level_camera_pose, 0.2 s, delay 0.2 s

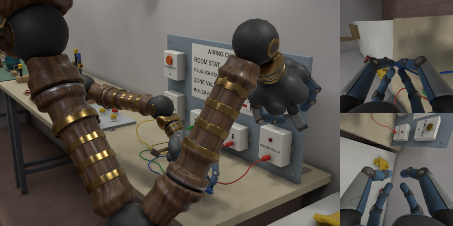R 279 286 894, 45 66 60, 85 -53 -6, 38, tips 0 -29 179, 29 0 179, 0 28 179, -29 0 179. L 105 566 1082, 48 66 -58, -84 54 -9, 19, tips 0 22 179, 17 0 177, 0 -17 177, -20 -1 179. Base. Camera 632, 0 30 95, 100 1 0
R570572474545566560585447494038t500500500i500500500m500500500r500500500 L526641520548566442416554491019t500500500i500500500m500500500r500500500 B500500500

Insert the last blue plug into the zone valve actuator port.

L528635522553566446417554484016t500497499i500500501m500500501r504504498
